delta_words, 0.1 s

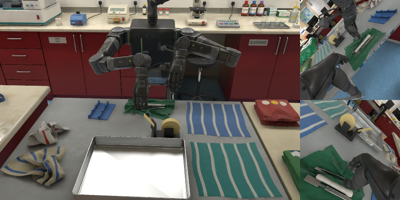R -28 675 1104, 1 99 14, -5 14 -99, 33, tips 15 20 125, 21 69 126, 4 69 126, -13 69 121, -28 90 109. L 130 638 1263, 1 100 0, 30 0 95, 96, tips 15 12 123, 21 -106 124, 4 -106 125, -13 -107 121, -28 -104 102. Base. Camera 1520, 0 51 86, 100 0 0

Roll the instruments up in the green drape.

R left 2 down 5 near 5 tipnear 1 close 8t500505500i500497500m500496500r500497500l500500500 L right 0t500500500i500500500m500499500r500500500l499500500 B500500500
